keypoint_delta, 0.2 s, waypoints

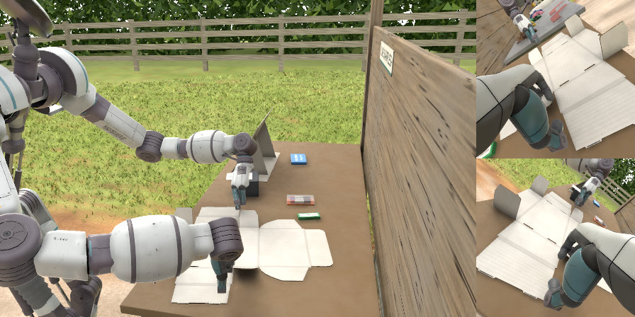R -62 712 945, 0 100 7, 7 -7 100, 28, tips 24 24 134, 24 92 135, 9 54 93. L -17 716 1405, 0 100 -7, 7 7 99, 28, tips 24 -25 133, 25 -92 135, 9 -55 93. Base. Camera 758, -1 34 94, 100 3 0

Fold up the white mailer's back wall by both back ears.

R535500543501500503500501494t500500500i500500500m500500500 L522498471499500496501500505t500499500i500500499m500500500 B500500500
